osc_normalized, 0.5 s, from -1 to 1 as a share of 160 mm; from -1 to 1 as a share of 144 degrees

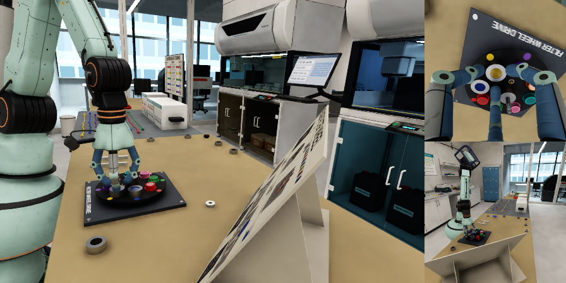R 103 -313 62, 0 -1 -100, 40 92 0, 37, tips 0 -27 146, 23 13 146, -22 13 145. Base. Camera -86 -878 328, 63 73 -27, 76 -65 4

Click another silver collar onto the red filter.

[0.442, -0.013, 0.292, 0.002, 0.001, 0.007, 0.31, 0.000, -0.014, 0.007, 0.015, 0.007, 0.007, -0.012, 0.006, 0.006, 0.000, 0.000, 0.000]
